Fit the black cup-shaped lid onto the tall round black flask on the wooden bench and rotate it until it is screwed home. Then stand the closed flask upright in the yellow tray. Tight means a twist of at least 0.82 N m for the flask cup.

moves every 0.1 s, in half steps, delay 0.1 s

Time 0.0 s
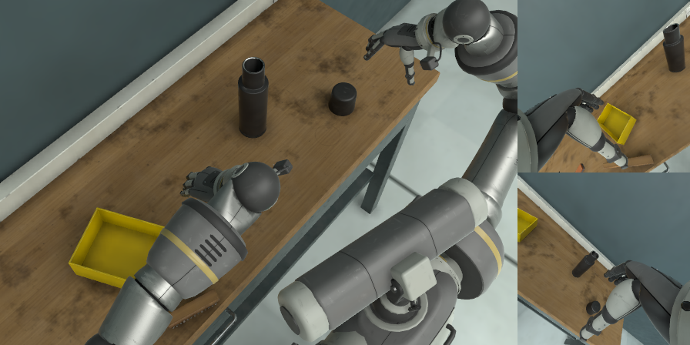C559 R567710441500600500425500566081t513490603i518589604m503590605r489590602l476588586e638724431 L485725375500600500575500434081t513510603i518411604m503411605r489410602l476412586e455697298

hold
R496508502e493510507 L498510503e488524514
R493526507498500499500e477534521 L494528506498500499500e471560536
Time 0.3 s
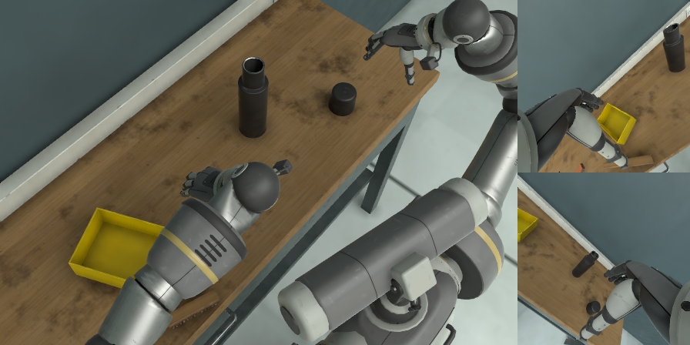C559 R567710441500600500425500566081t513490603i518589604m503590605r489590602l476588586e638724431 L485725375500600500575500434081t513510603i518411604m503411605r489410602l476412586e455697298

R491546511498500496500e467558531 L490546508497500498500e459586552
R492552509e469564530 L493552507e458588556
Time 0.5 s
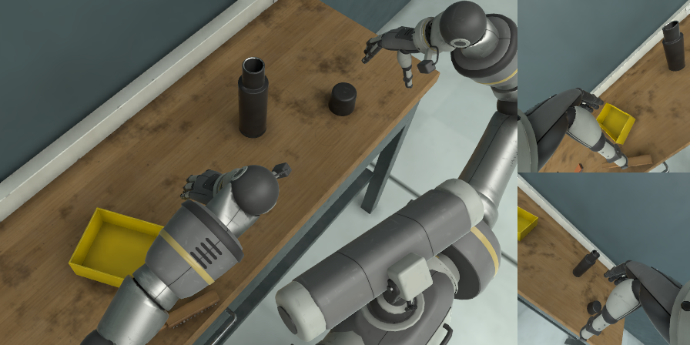C559 R566714442501600499425501566081t513490603i518589604m503590605r489590602l476588586e636727433 L484729376501600499575499434081t513510603i518411604m503411605r489410602l476412586e451703301

R500544500e476560525 L500544500500500500500e464578555
R510528492501500503500e482548519 L507528493e471564555
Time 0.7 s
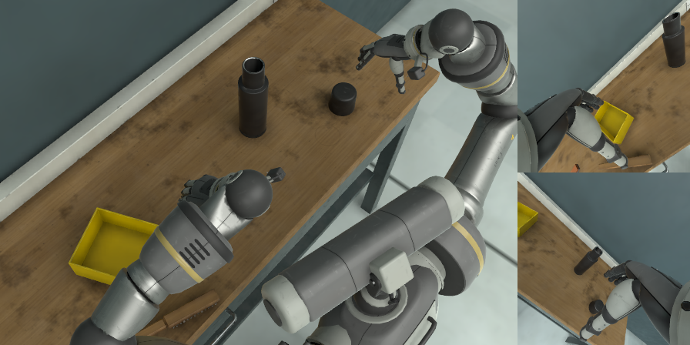C559 R565721443502600499425502566081t513490603i518589604m503590605r489590602l476588586e632735436 L483735377501600498575498434081t513510603i518411604m503411605r489410602l476412586e447713308

R511512491501500503500e494528508 L510512492502500501500e484538539
R507500493 L508498496502500501500
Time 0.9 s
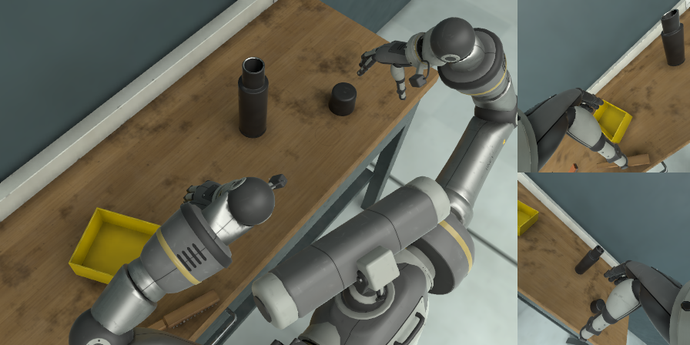C559 R566723442501600499425501566081t513490603i518589604m503590605r489590602l476588586e630741438 L484738376501600499575498434081t513510603i518411604m503411605r489410602l476412586e443721314

R507494493502500501500 L507492493501500503500
L503498495
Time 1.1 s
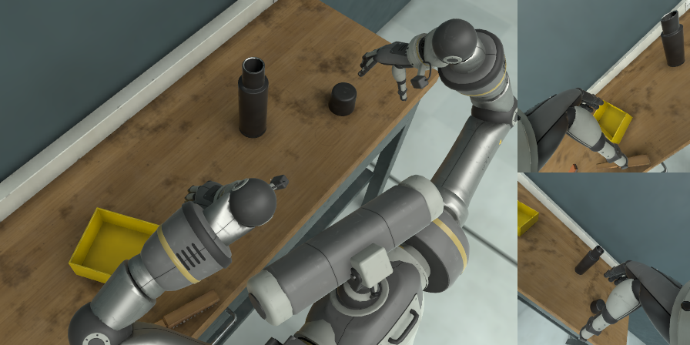C559 R567722441500600500425500566081t513490603i518589604m503590605r489590602l476588586e630742439 L485737375500600500575500434081t513510603i518411604m503411605r489410602l476412586e443722316

hold
hold
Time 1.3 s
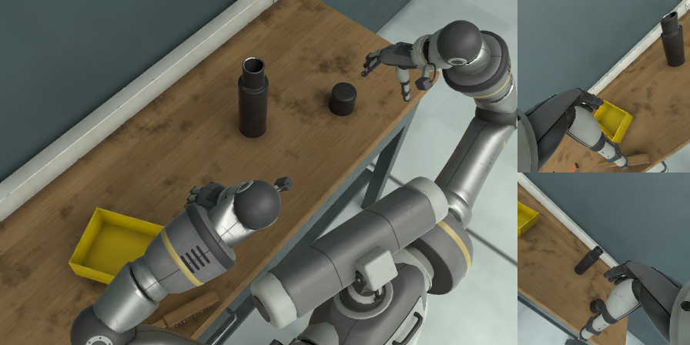C559 R567722441500600500425500566081t513490603i518589604m503590605r489590602l476588586e631741438 L485737375500600500575500434081t513510603i518411604m503411605r489410602l476412586e443721315

hold
R502498497
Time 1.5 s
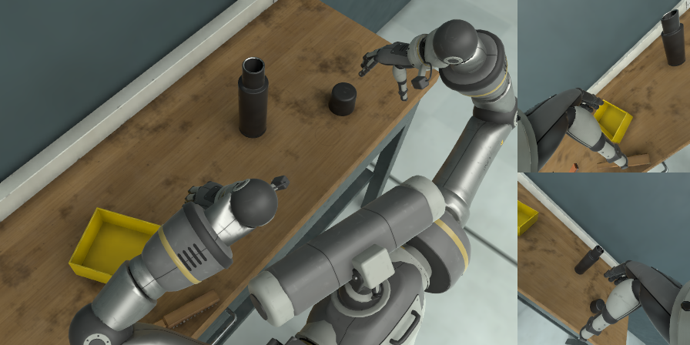C559 R566723442500600500425500566081t513490603i518589604m503590605r489590602l476588586e630742438 L485737375500600499575500434081t513510603i518411604m503411605r489410602l476412586e443722316

hold
hold
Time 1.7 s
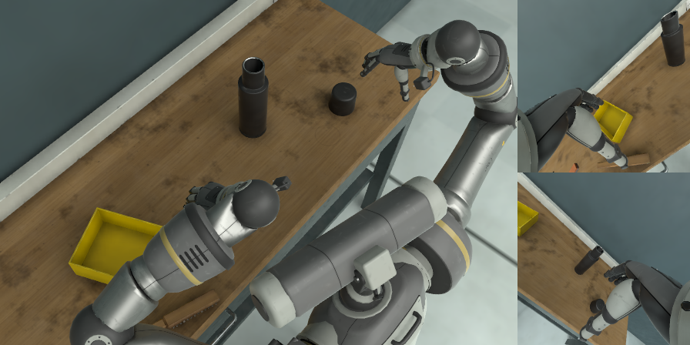C559 R567722441500600500425500566081t513490603i518589604m503590605r489590602l476588586e631741438 L485737375500600500575500434081t513510603i518411604m503411605r489410602l476412586e443721315

hold
hold
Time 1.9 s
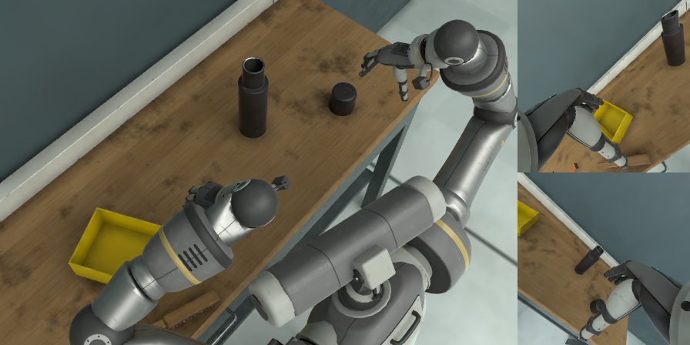C559 R567723441500600500425500566081t513490603i518589604m503590605r489590602l476588586e630741438 L485737375500600499575500434081t513510603i518411604m503411605r489410602l476412586e443722315

R500508507500496500500 L499502504505500496500
R498520521500494500500 L497506512507502493500e495504485
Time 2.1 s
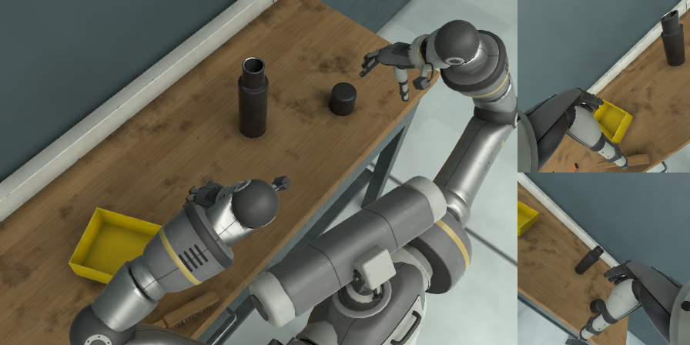C559 R567723441500600500425500566081t513490603i518589604m503590605r489590602l476588586e630741438 L485737375500600500575500434081t513510603i518411604m503411605r489410602l476412586e443722315

R499536538500488500500 L495512523512504486500e492506476
R497550551500482500500 L495516533516506479500e489512469
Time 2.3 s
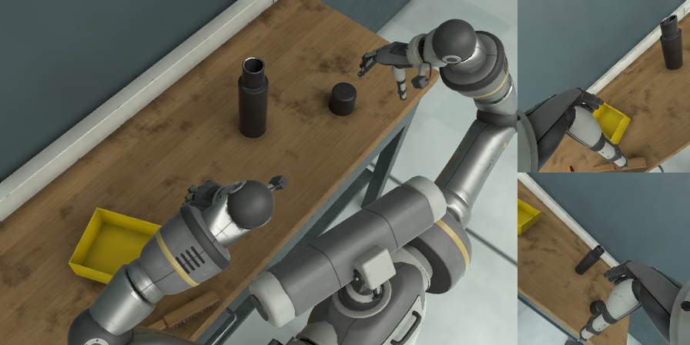C559 R566726444500600500423500563081t513490603i518589604m503590605r489590602l476588586e632743437 L485738377504600503574499433081t513510603i518411604m503411605r489410602l476412586e442722314

R496562564500478500500 L492520541519506474500e485524468
R496570574500476500500 L489522546523506472500e482542476
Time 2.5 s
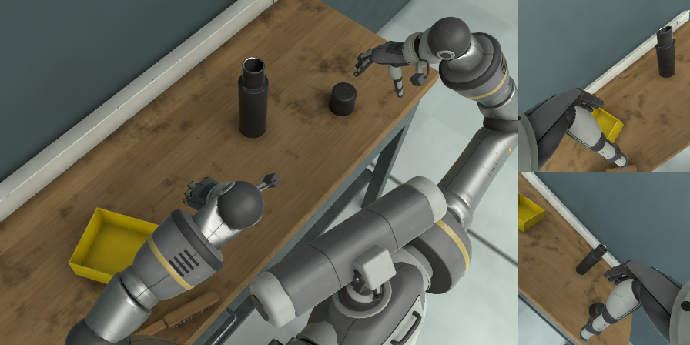C559 R566732451500600500418500557081t513490603i518589604m503590605r489590602l476588586e636746434 L484740382513599510573497432081t513510603i518411604m503411605r489410602l476412586e441723311

R497574577500476500500 L489524546524506470500e481558482
R497574577500476500500 L490526548525508469500e481574492
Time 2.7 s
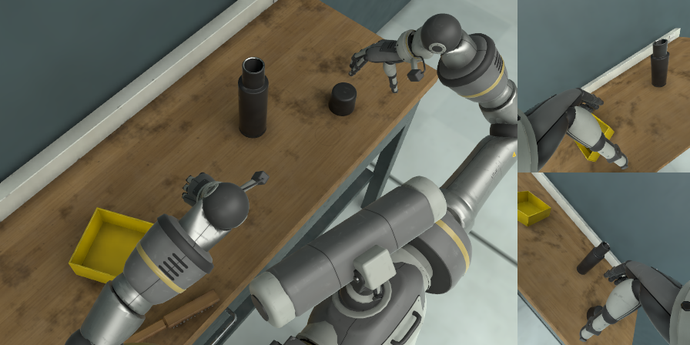C559 R566740459501600500413501549081t513490603i518589604m503590605r489590602l476588586e640748431 L484742387524595518571496430081t513510603i518411604m503411605r489410602l476412586e439728308

R498572575500474500500 L491524547527508470500e484578495
R497572577502474501500 L490526548526506472500
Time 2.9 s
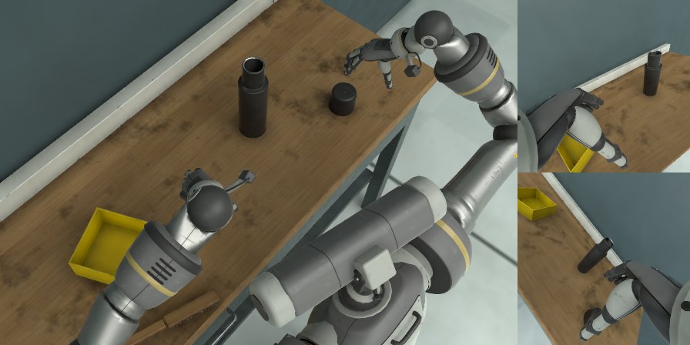C559 R565748467501600499409501541081t513490603i518589604m503590605r489590602l476588586e642749430 L483745392535590526568495427081t513510603i518411604m503411605r489410602l476412586e437735307

R497572577502474501500 L490524548524506470500
R498574575500474500500 L492526548525508469500
